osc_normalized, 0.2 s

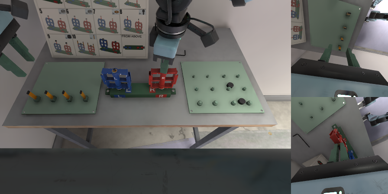R 470 -56 131, 0 0 -100, -95 31 0, 7. L 448 324 166, 0 1 -100, -100 0 0, 45. Base. Head 0 60. Camera 189 0 444, 50 0 -87, 0 -100 0

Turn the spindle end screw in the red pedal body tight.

[0.006, -0.012, 0.000, -0.009, -0.005, -0.011, 1.00, 0.000, 0.000, 0.000, 0.000, 0.000, 0.000, 0.18, 0.000, 0.000, 0.000, 0.000, 0.000]
